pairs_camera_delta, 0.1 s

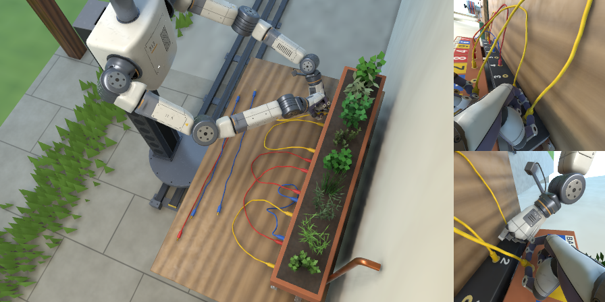R 397 -154 1459, 73 51 46, 38 -86 36, 2, tips 16 33 107, 25 56 108, 7 45 63, -10 43 56, -22 42 51. L 438 -190 1586, 73 39 56, 37 -92 16, 3, tips 18 -33 106, 19 -58 108, 6 -46 62, -10 -43 56, -22 -42 51. Base. Camera 1422, -10 -42 -90

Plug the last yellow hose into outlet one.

R: position x=+1 y=-1 z=+1 rotation rx=+0.0 ry=-0.1 rz=+0.0 grip=-2 thumb thumb_x=+3 thumb_y=+10 thumb_z=-6 index index_x=-5 index_y=-9 index_z=-6 middle middle_x=+0 middle_y=-1 middle_z=+0 ring ring_x=+0 ring_y=+0 ring_z=-1 little little_x=+1 little_y=-1 little_z=+1 | L: position x=+2 y=+1 z=-1 rotation rx=-0.1 ry=+0.0 rz=+0.0 grip=-3 thumb thumb_x=+0 thumb_y=-11 thumb_z=-5 index index_x=+2 index_y=+12 index_z=-7 middle middle_x=+0 middle_y=+0 middle_z=+0 ring ring_x=+0 ring_y=+0 ring_z=+0 little little_x=+1 little_y=+0 little_z=+0 | base forward=+0 left=+0 turn_left=+0.0
